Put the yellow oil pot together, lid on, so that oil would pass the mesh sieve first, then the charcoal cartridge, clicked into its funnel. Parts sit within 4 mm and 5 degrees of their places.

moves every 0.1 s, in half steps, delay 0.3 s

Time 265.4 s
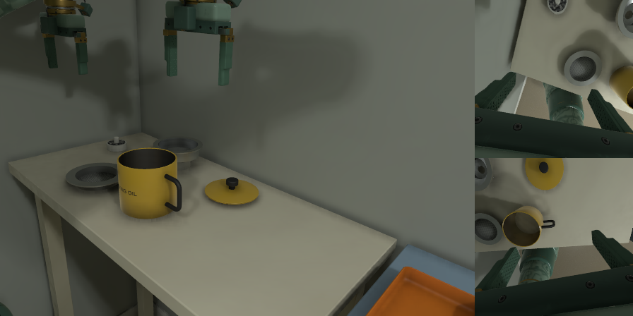C522 R485534421501600501584500445110e509462355 L397544482500600500584500446110e341516447

hold
B501496495
B503486482
B506473465
R509502494 L509498494 B509460450
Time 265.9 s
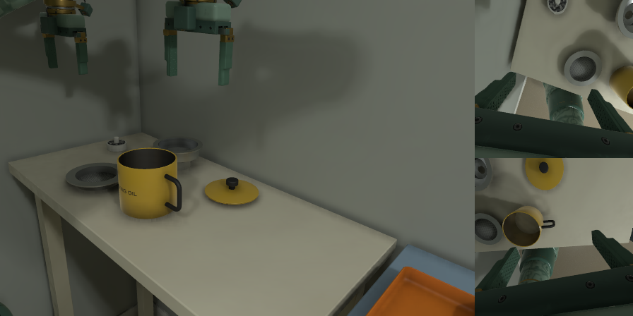C522 R485534421501600501584500445110e509462355 L397544482500600500584500446110e341516447

B510451439
B511446433
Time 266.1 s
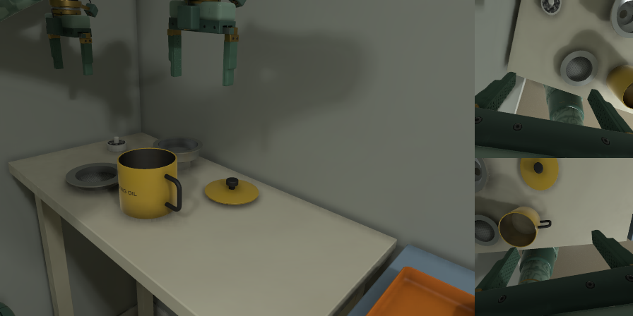C522 R489533417501600500582499443110e511462352 L403544481500600500582500443110e345516447

B511447433
B510452439
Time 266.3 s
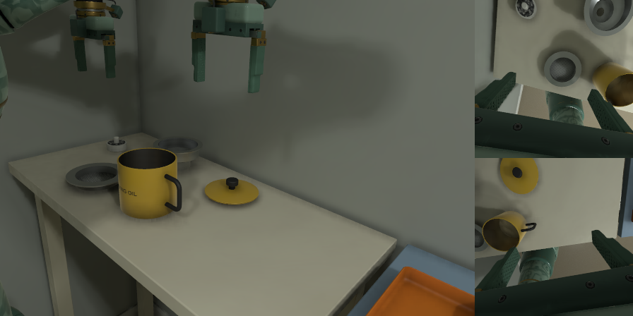C522 R502534405501600500577499436110e517461340 L422544475500600500577500437110e358516447

B508460450
B506471465
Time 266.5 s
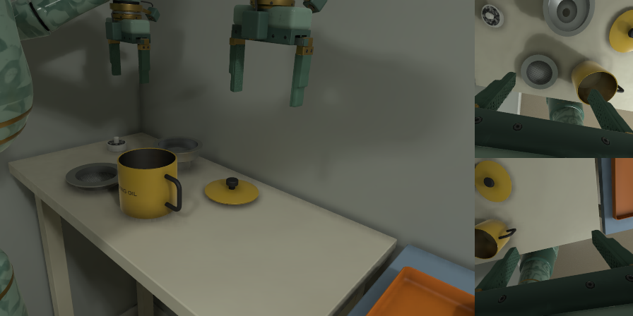C522 R517534388500600500570500429110e525461323 L445544466499600500571501429110e377516444

B504485482
hold
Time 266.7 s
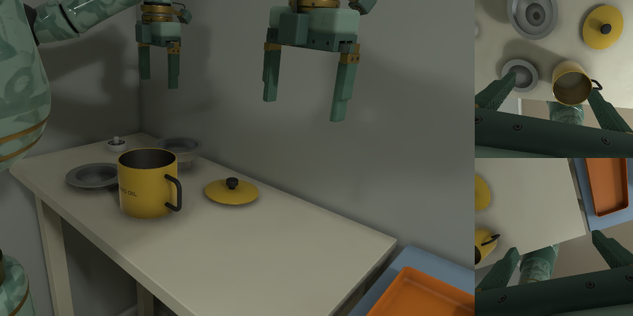C522 R528534372500600501564500423110e530462306 L462544456499600500564501423110e394516441

hold
hold
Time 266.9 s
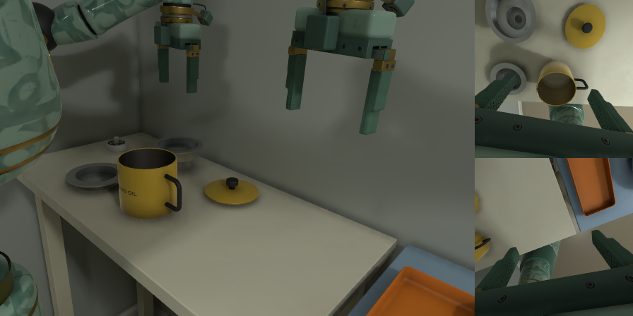C522 R533534363500600501561500421110e533462295 L471544450499600501561501421110e404516437

hold
hold
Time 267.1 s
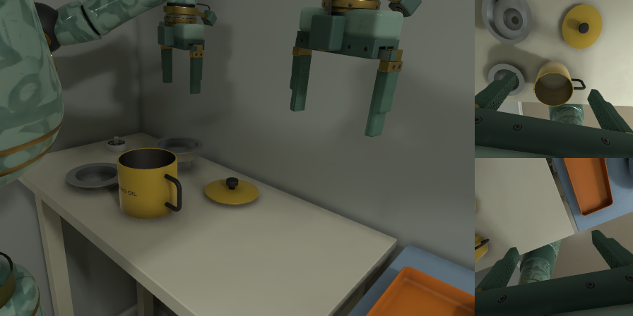C522 R533534363501600501560500420110e533462293 L472544451499600501561501420110e407516437

hold
hold
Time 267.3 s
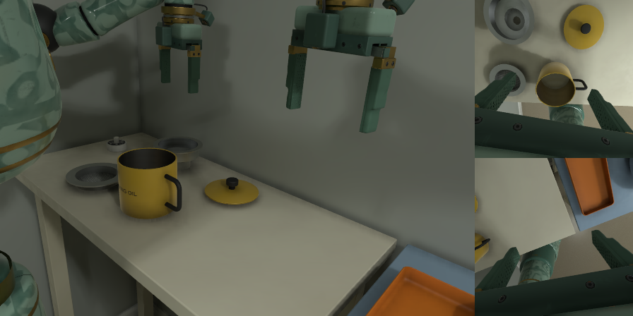C522 R532534364501600500561500420110e533462293 L471544451500600500561500421110e406516437

hold
R498508499e502504501 L500506500e501508498
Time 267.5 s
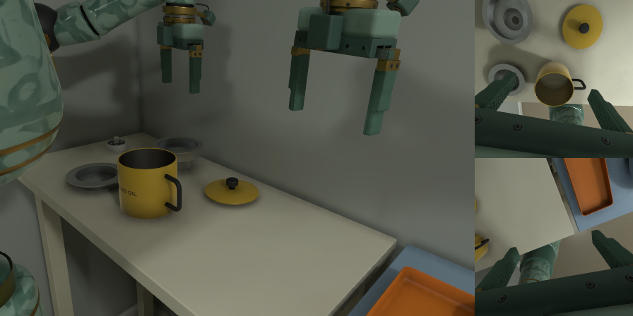C522 R533534363501600500561500420110e534462293 L472544450500600501561501421110e406516437

R501524498e503514502 L501522498e501524498
R501540498e502526504 L500540497e500540497
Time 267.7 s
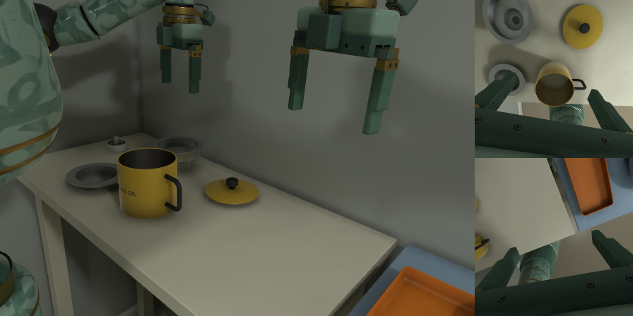C522 R533534364501600500561500420110e534462293 L471544451500600500561500421110e406516437

R500548500e502534504 L498550499e499548494
R499548502e502536504 L499550502e501548496
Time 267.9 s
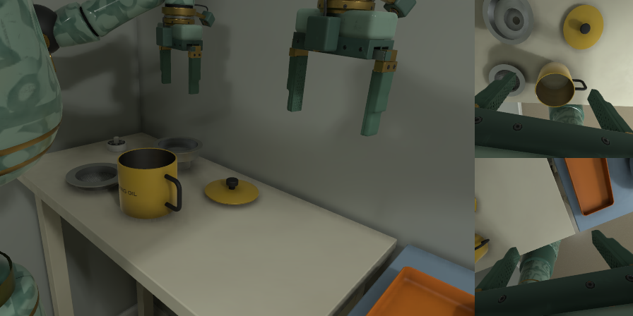C522 R533535364501600500561500420110e534462294 L471545451500600500561500421110e406517436

R498544499e503536502 L499546502e500546500
R498534499e504532501 L500534500e499538512
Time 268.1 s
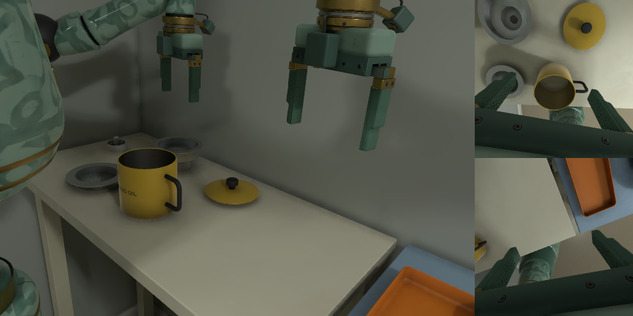C522 R533540364501600500561500420110e534464294 L471550451500600500561500421110e406521436

R498520499e503520500 L500518500e499524519
R500504500
